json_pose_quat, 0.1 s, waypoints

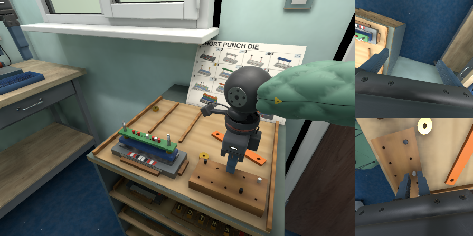R 644 -176 72, 0 0 -100, 100 -9 0, 17. L 589 404 324, 0 0 -100, 0 100 0, 110. Base. Camera 310 -170 431, 76 32 -56, 37 -93 -3
{"right": {"position": [0.644, -0.176, 0.072], "rotation": [0.001, -0.738, -0.675, 0.002], "gripper": 0.017}, "left": {"position": [0.589, 0.404, 0.324], "rotation": [0.001, 0.000, -1.000, 0.001], "gripper": 0.110}, "base": [0.000, 0.000, 0.000]}

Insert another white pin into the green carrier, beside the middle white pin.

{"right": {"position": [0.645, -0.176, 0.062], "rotation": [0.001, -0.740, -0.673, -0.001]}, "left": {"rotation": [0.000, 0.000, -1.000, 0.000]}, "base": [0.000, 0.000, 0.001]}
